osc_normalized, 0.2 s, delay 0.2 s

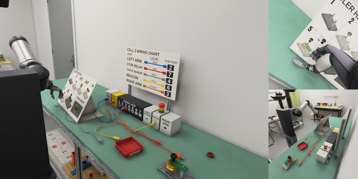R 492 -377 80, 19 -1 -98, -7 -100 0, 26, tips 12 21 104, 18 59 105, 3 59 105, -10 59 102. Base. Camera -808 48 585, 69 -65 -32, -67 -74 4

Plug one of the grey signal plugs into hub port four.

[0.033, -0.001, -0.124, 0.001, 0.004, 0.041, 0.35, 0.000, 0.000, 0.000, 0.000, 0.000, 0.000, 0.000, 0.000, 0.000, 0.000, 0.000, 0.000, 0.000, 0.000, 0.000]
